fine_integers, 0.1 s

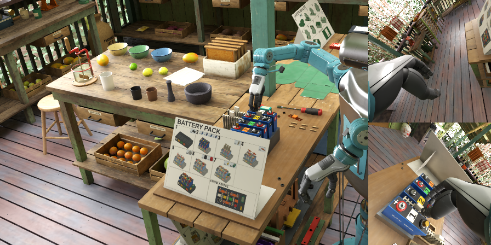R 424 -334 1064, 3 -2 -100, 62 79 1, 20, tips 15 29 125, 21 64 126, 4 64 125. L 449 431 1195, 0 0 -100, -100 -1 0, 43, tips 15 -18 125, 21 -76 126, 5 -76 126. Base. Camera 826 1328 2036, -4 -86 -51, -99 12 -12
42419,-33389,106393,10153,29327,-94,2011,1492,2902,12454,2090,6409,12590,410,6417,12520,44881,43145,119542,-22254,22107,-21,4283,1541,-1773,12475,2106,-7554,12565,479,-7560,12586,0,0,0

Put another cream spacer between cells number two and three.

45278,-36301,108326,10254,29419,-83,2008,1475,2916,12453,2087,6403,12591,414,6362,12587,44912,43129,119529,-22255,22109,-15,4278,1534,-1785,12475,2103,-7559,12563,477,-7564,12582,-5,-3,-2
